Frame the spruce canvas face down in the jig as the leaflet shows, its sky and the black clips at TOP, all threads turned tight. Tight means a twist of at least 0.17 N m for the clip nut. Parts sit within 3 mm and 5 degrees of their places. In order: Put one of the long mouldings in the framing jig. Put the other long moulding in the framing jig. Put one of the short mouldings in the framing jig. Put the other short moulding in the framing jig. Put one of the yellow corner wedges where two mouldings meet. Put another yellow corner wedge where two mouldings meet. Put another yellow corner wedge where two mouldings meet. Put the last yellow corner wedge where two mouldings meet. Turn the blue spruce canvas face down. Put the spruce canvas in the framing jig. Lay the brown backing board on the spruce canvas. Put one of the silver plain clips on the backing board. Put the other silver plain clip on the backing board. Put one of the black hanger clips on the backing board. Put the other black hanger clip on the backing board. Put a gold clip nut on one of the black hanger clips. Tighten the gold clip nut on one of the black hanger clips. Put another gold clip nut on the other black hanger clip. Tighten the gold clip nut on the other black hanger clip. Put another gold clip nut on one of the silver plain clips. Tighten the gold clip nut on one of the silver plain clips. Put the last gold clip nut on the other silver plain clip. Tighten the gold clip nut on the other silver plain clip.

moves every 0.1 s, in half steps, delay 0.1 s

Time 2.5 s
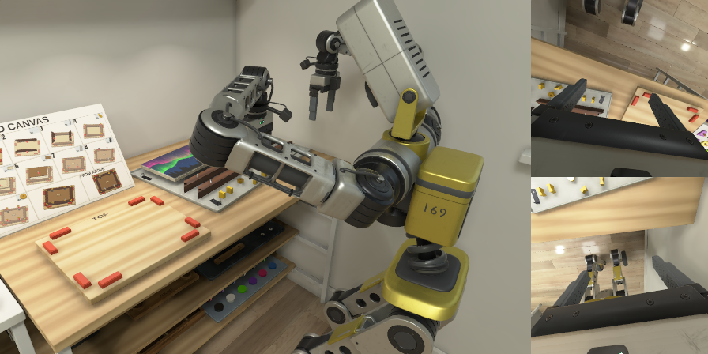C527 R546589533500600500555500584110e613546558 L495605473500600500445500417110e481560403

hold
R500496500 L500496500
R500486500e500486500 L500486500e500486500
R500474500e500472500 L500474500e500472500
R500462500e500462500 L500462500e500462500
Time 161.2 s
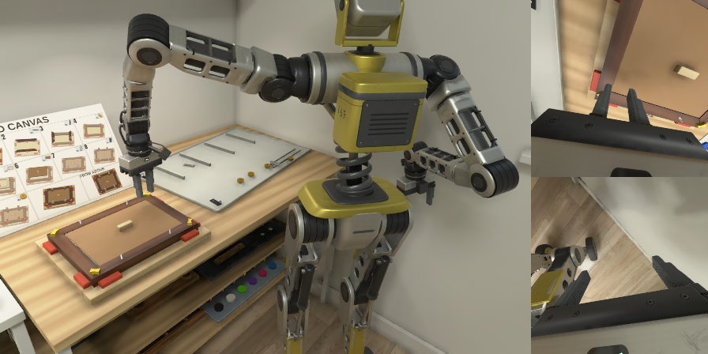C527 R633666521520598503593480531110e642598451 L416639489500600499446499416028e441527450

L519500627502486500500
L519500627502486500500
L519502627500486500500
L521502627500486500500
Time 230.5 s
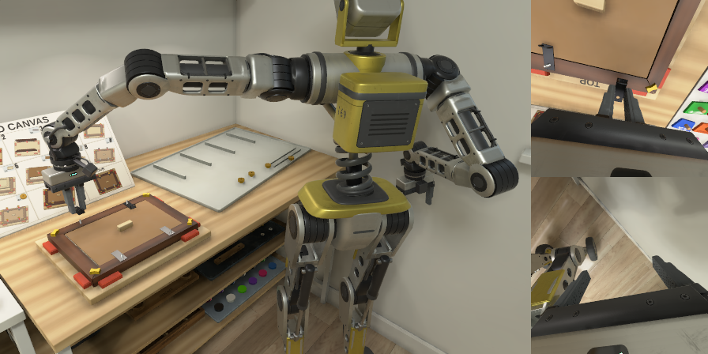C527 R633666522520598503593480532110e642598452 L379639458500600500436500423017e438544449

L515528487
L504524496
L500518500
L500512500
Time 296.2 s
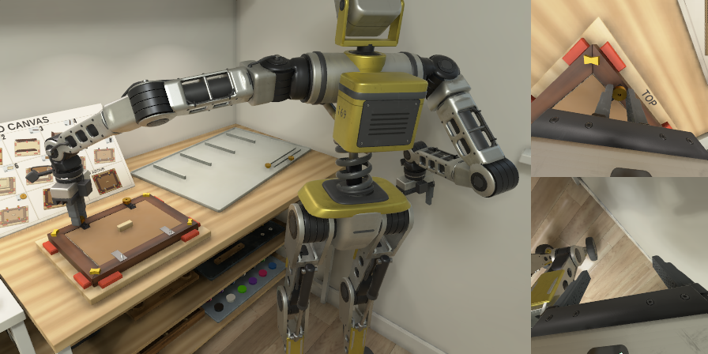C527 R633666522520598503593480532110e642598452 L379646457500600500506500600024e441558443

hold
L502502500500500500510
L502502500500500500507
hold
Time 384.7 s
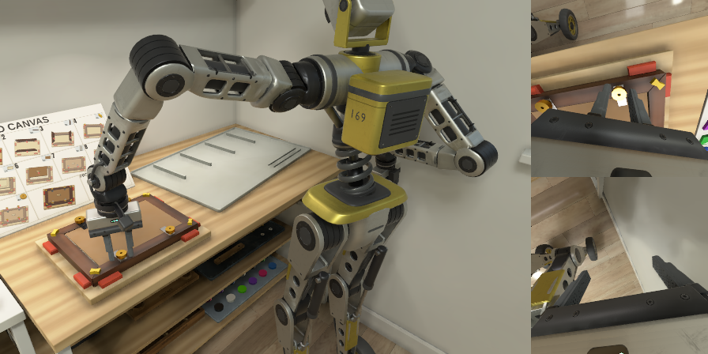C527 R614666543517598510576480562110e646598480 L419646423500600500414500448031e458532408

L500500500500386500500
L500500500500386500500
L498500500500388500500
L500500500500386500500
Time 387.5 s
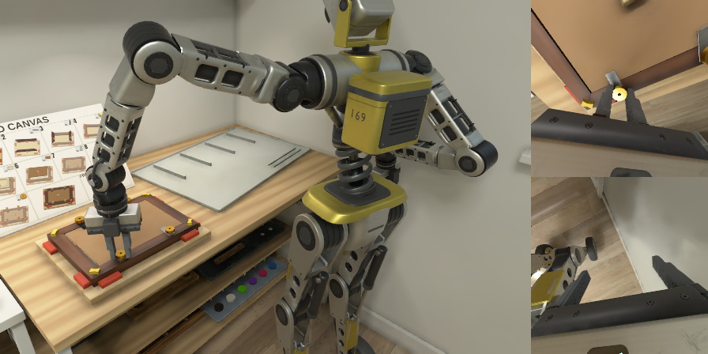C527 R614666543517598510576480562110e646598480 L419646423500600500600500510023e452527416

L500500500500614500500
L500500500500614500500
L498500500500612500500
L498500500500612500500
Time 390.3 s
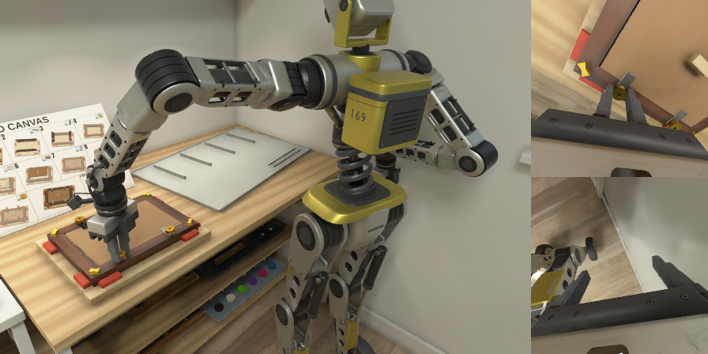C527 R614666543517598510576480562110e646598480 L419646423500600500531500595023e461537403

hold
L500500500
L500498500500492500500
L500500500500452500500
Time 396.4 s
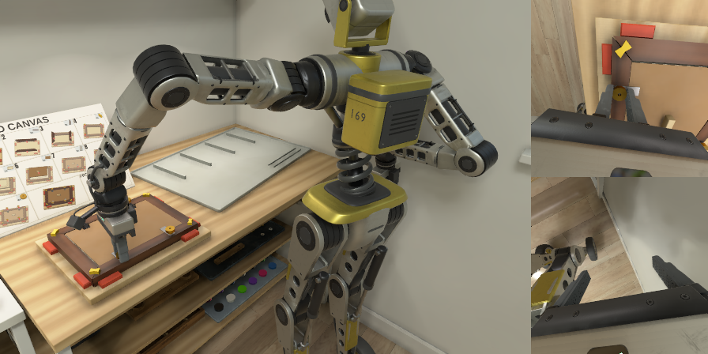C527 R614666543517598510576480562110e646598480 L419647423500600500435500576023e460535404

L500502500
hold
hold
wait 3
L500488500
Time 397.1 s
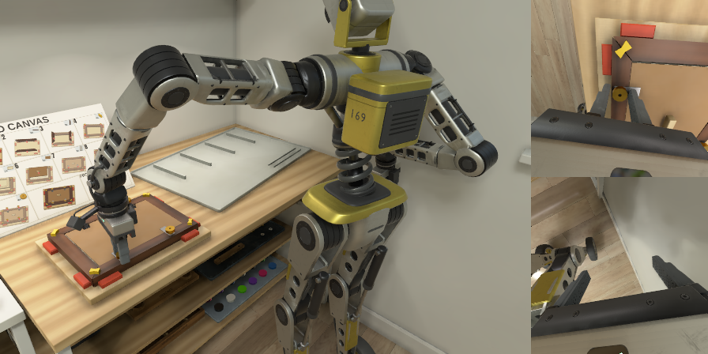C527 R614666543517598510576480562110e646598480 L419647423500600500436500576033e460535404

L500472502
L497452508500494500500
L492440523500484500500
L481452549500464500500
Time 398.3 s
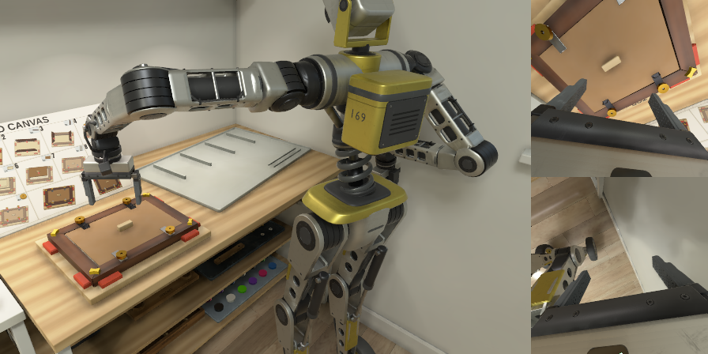C527 R614666543517598510576480562110e646598480 L403633464500600500401500483110e449545415

L461496595500430500500
L466496581500440502500
L475498566500452502500
L483498543500468500500
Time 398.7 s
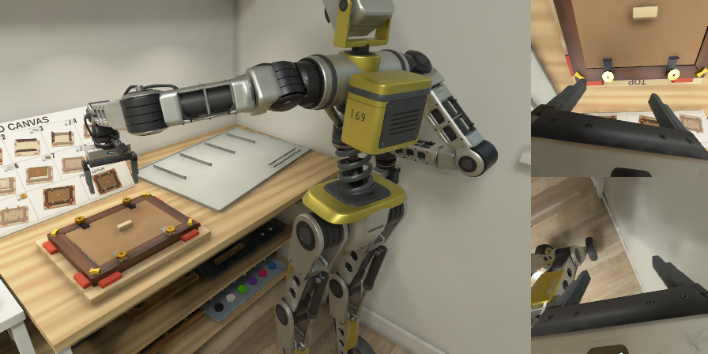C527 R614666543517598510576480562110e646598480 L395632483500600500420500439110e442558429

L490498527500480500500
L495500512
hold
hold
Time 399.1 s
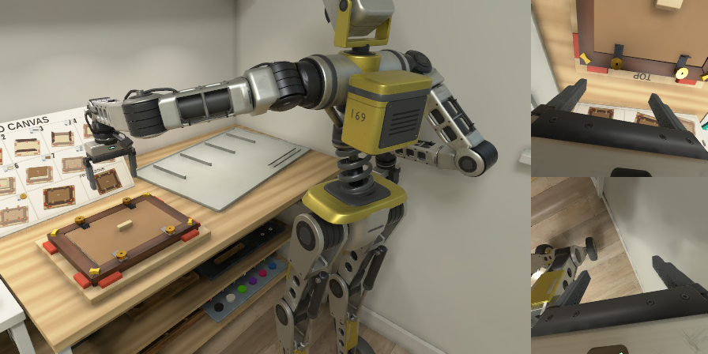C527 R614666543517598510576480562110e646598480 L393632488500600500429500430110e440562435

hold
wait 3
L512498493500490500500
L527496486500480500500
L552492474500464500500
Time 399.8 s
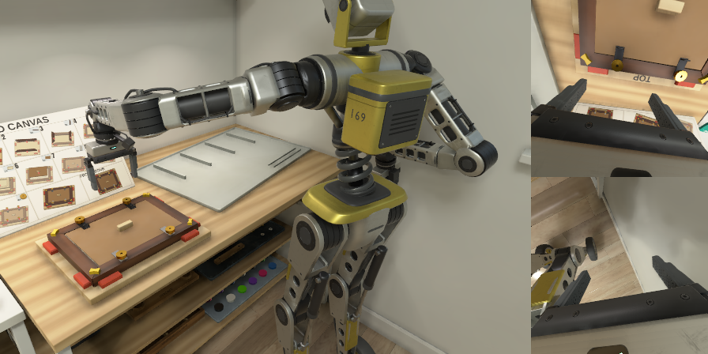C527 R614666543517598510576480562110e646598480 L395632487500600500432500427110e440561434

L576490463500450500500
L595488453500436500500
L605486448502428500500
L608484446502426500500e543430435
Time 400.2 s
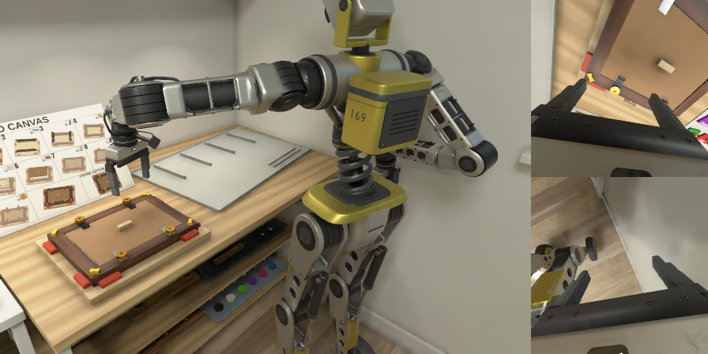C527 R614666543518598510576480562110e646598480 L414629477499600500472500404110e447548418

L610484446500426498500e548438440
L607486450500428498500
L601486451502432498500
L587488458502440498500
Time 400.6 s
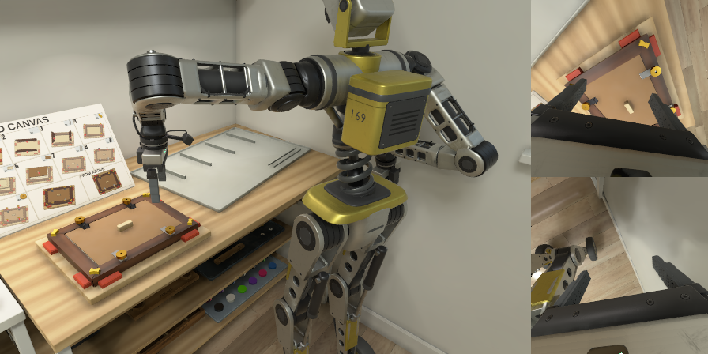C527 R614666543518598510576480562110e646598480 L437626466499600500524500403110e457535407

L570490467500452498500
L548496476500468498500
L529498486500480500500
L514498493500490500500
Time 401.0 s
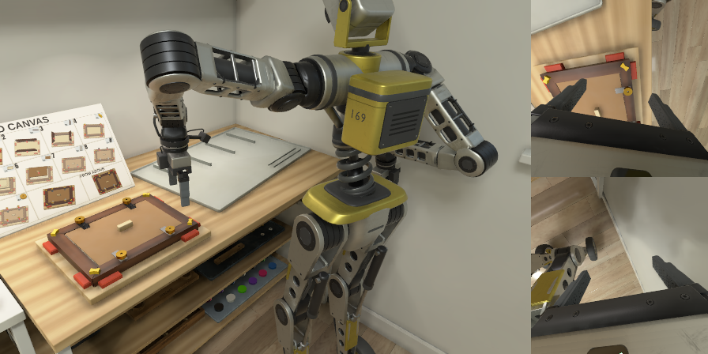C527 R614666543517598510576480562110e646598480 L447625461500600500548500412110e463529404

hold
hold
hold
hold
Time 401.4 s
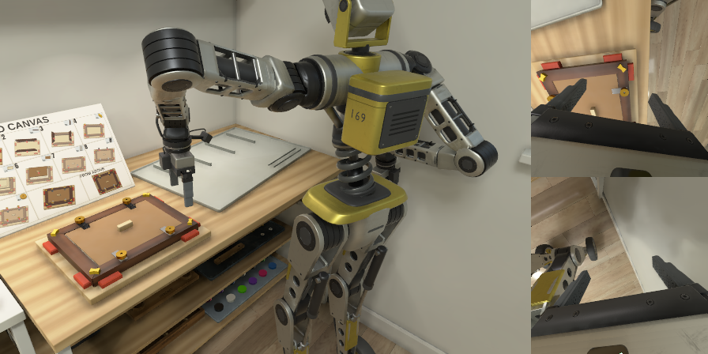C527 R614666543517598510576480562110e646598480 L448624461500600500550500413110e464528403

hold
hold
hold
hold
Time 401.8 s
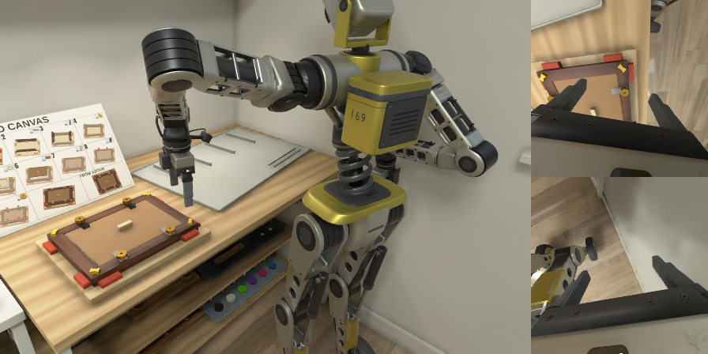C527 R614666543517598510576480562110e646598480 L448624461500600500550500413110e464528403

hold
hold
hold
hold
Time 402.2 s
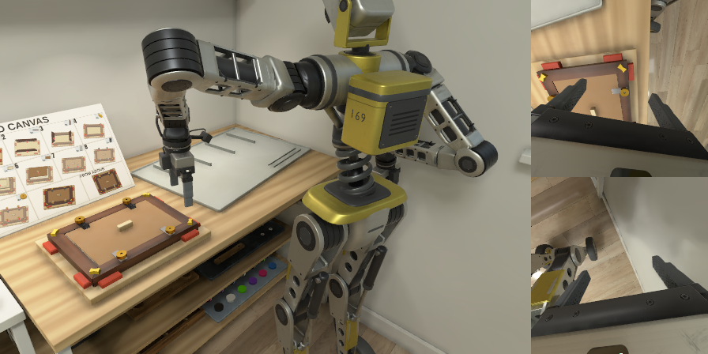C527 R614666543517598510576480562110e646598480 L448624461500600500550500413110e464528403

done
